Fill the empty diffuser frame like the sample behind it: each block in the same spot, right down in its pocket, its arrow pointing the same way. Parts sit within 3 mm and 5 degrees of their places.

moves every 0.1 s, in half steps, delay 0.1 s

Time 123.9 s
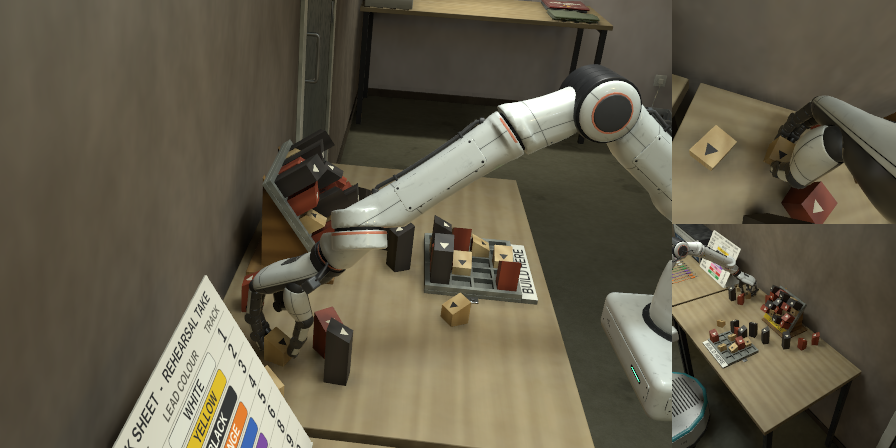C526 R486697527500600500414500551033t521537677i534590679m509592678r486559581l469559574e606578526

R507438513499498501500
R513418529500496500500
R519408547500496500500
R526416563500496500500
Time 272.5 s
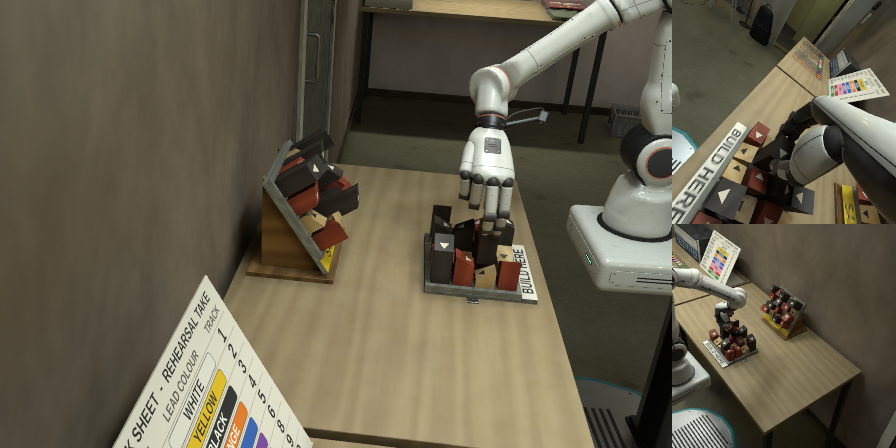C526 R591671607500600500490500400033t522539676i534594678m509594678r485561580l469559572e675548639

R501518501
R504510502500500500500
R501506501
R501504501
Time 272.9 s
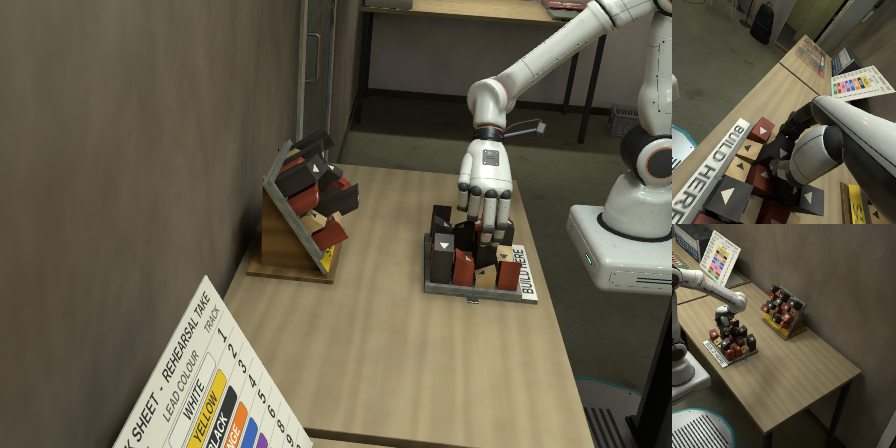C526 R591676607500600500490500400033t522539676i534594678m509594678r485561580l469559572e671548639

R500504500
R501506501
R501506501
hold
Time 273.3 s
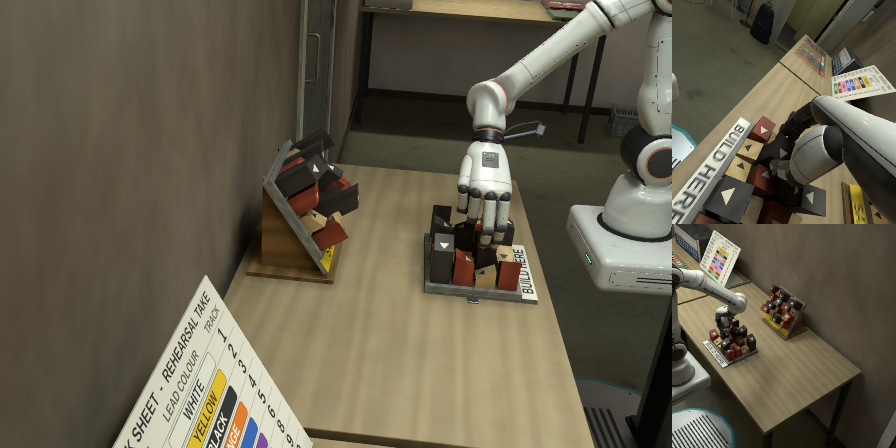C526 R591677607500600500490500400033t522539676i534594678m509594678r485561580l469559572e671548639

R501508501
hold
hold
hold
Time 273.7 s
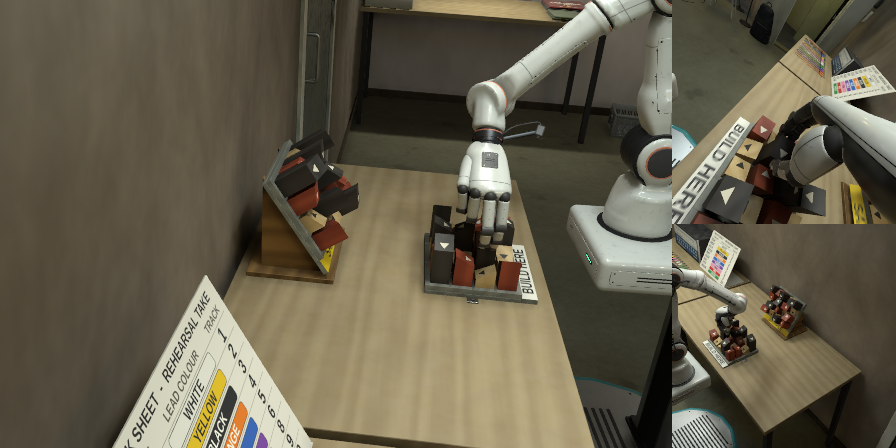C526 R591677607500600500490500400033t521539676i534593678m509594678r485561580l469559572e670548639

R504508502
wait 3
R506510500
R507512499
R506510500
hold
R504510502
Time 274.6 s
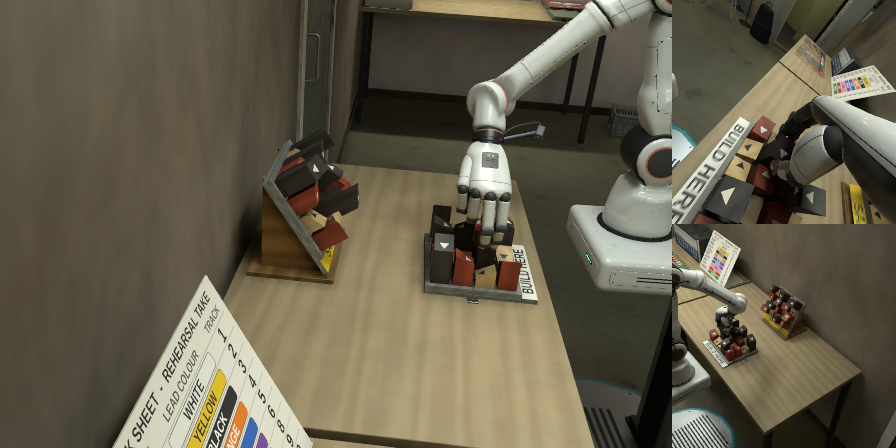C526 R591677607499600500490500400033t521539676i534593677m509594678r485561580l469559572e670548639

R504508502
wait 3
R503498500
R504496502
R503494503
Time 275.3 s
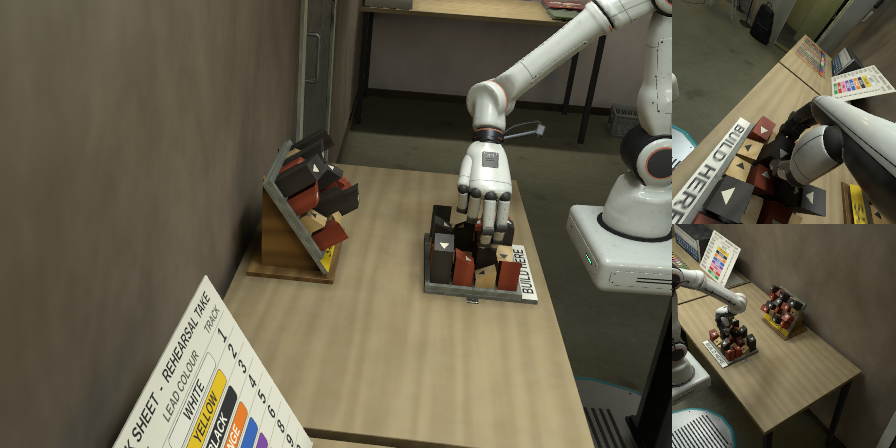C526 R591677607500600500490500400033t521539676i534594678m509594678r485561580l469559572e671548639

R501492501
R501492501
hold
hold
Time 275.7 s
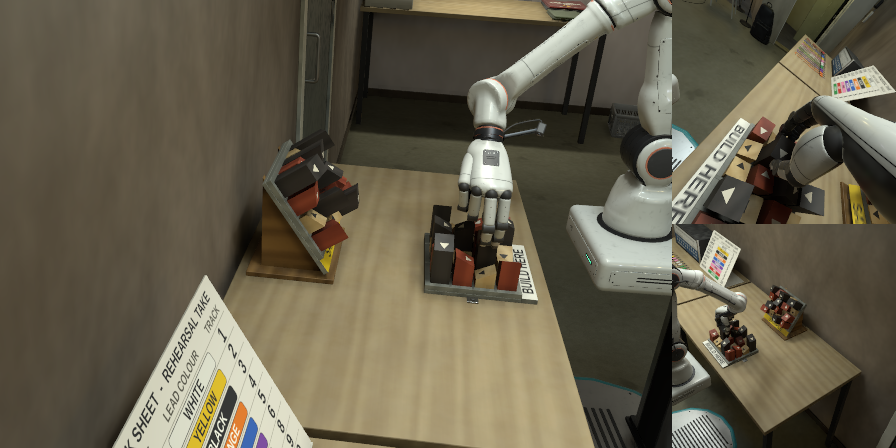C526 R591676608500600500490500400033t521539676i534594678m509594678r485561580l469559572e672548639

R500498500
hold
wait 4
R503500500501502501500
R504500502501502504500
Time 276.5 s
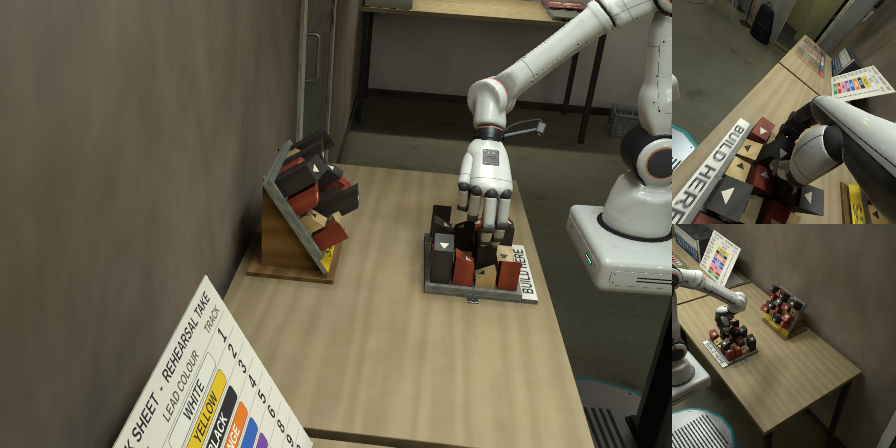C526 R591676607500600500490500400033t521539676i534594678m509594678r485561580l469559572e672548639

R504502502
R503504500
R500506500
R501506501
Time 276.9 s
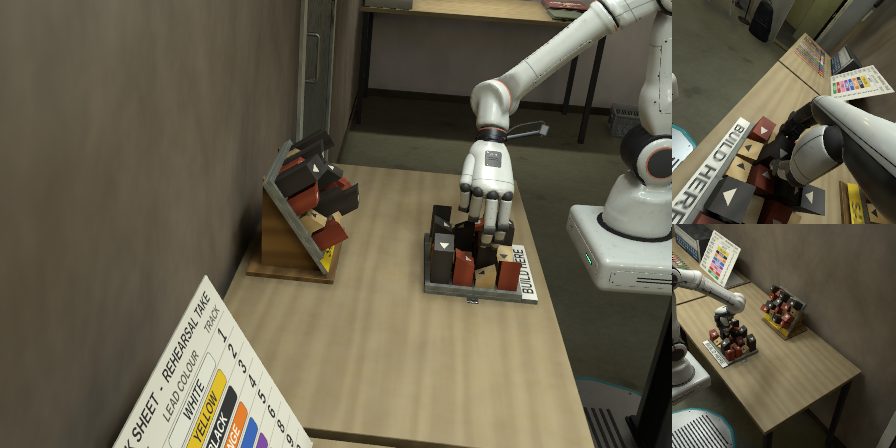C526 R592677607498600501489500401033t521539676i534594678m509594678r485561580l469559572e673548639

R501506501
hold
R501506501
hold
R501508501
hold
